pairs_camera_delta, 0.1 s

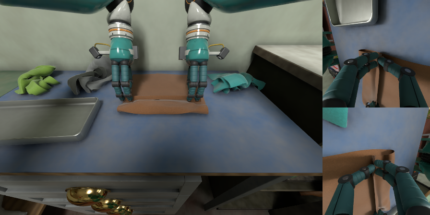R 94 -33 340, 0 96 26, 0 26 -96, 0, tips 0 -11 143, 12 4 144, -12 3 145. L -103 -34 338, 0 96 27, 0 -27 96, 0, tips 0 13 143, 12 -3 145, -12 -3 145. Base. Head 0 43. Camera 1049, 0 -73 -68

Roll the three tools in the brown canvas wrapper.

R: position x=+0 y=+0 z=+0 rotation rx=+0.0 ry=+0.1 rz=+0.0 grip=+23 thumb thumb_x=+0 thumb_y=-10 thumb_z=+3 index index_x=+0 index_y=+16 index_z=+3 middle middle_x=+0 middle_y=+17 middle_z=+2 | L: position x=+0 y=+0 z=+0 rotation rx=+0.0 ry=-0.1 rz=+0.0 grip=+23 thumb thumb_x=+0 thumb_y=+7 thumb_z=+2 index index_x=+0 index_y=-16 index_z=+2 middle middle_x=+0 middle_y=-17 middle_z=+1
